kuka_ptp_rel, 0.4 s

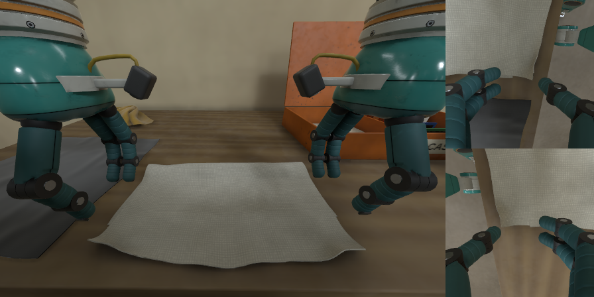R joints 90 66 -73 130 90 -84 85, 346 -153 87, -6 1 -100, 100 -1 -6, 47, tips 0 -32 146, 12 32 146, -12 32 147. L joints 83 62 -64 131 -93 90 -92, 339 147 86, -6 -1 -100, -100 -2 6, 47, tips 0 32 146, 12 -32 147, -12 -32 147. Torso joints 446. Base. Head 0 28. Camera 196 0 215, 88 0 -47, 0 -100 0

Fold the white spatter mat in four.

R: PTP_REL {A1 -1.58, A2 -0.31, A3 -1.05, A4 3.13, A5 -3.66, A6 0.84, A7 3.28}
R: GRIP(27.7)
R: SET_thumb({thumb_x 0.0, thumb_y 12.5, thumb_z -2.4})
R: SET_index({index_x 0.0, index_y -11.0, index_z -1.4})
R: SET_middle({middle_x 0.0, middle_y -10.0, middle_z -1.5})
L: PTP_REL {A1 -1.45, A2 -0.69, A3 -1.18, A4 2.39, A5 -2.90, A6 -0.63, A7 2.62}
L: GRIP(36.5)
L: SET_thumb({thumb_x 0.0, thumb_y -4.2, thumb_z -0.1})
L: SET_index({index_x 0.0, index_y 4.9, index_z -0.2})
L: SET_middle({middle_x 0.0, middle_y 5.1, middle_z -0.2})
